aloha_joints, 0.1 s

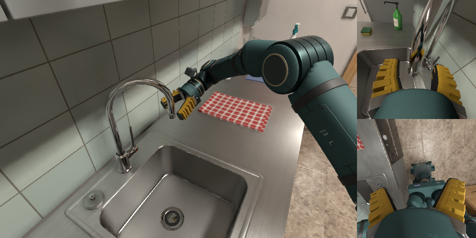R joints -41 27 1 72 -15 94 43, 461 58 1370, 0 0 -100, 0 -100 0, 87. L joints 41 39 -16 67 -63 94 -54, 264 736 1140, -88 29 -38, 32 95 0, 62. Torso joints 177. Camera -179 431 1509, 67 43 -61, 52 -85 -2
[0.721, 0.686, -0.285, 1.167, -1.100, 1.643, -0.942, 0.71, -0.714, 0.475, 0.023, 1.264, -0.268, 1.640, 0.749, 1.00, 0.177]

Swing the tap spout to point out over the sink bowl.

[0.734, 0.680, -0.291, 1.184, -1.102, 1.621, -0.937, 0.69, -0.714, 0.474, 0.023, 1.264, -0.268, 1.640, 0.749, 1.00, 0.177]
